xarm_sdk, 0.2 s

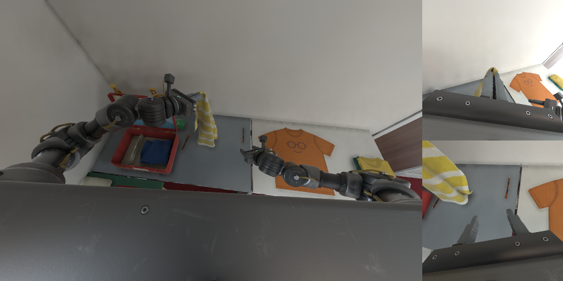R 439 -173 199, 64 20 -74, 29 -96 0, 60. L 544 79 452, 74 -56 -37, -59 -81 2, 3. Base. Head 3 61. Camera 116 3 862, 48 3 -88, 5 -100 0
right.set_servo_cartesian([439.0, -172.6, 198.8, 179.7, -42.1, 17.3])
right.set_gripper_position(464)
left.set_servo_cartesian([544.3, 79.1, 452.4, 176.5, -68.2, -33.0])
left.set_gripper_position(21)
base.move(0.0, 0.0, 0.0)
head.move(3.1, 61.1)

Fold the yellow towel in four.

right.set_servo_cartesian([438.8, -172.6, 198.9, 179.7, -42.1, 17.4])
left.set_servo_cartesian([549.4, 81.4, 463.7, 161.8, -70.1, -10.8])
left.set_gripper_position(8)
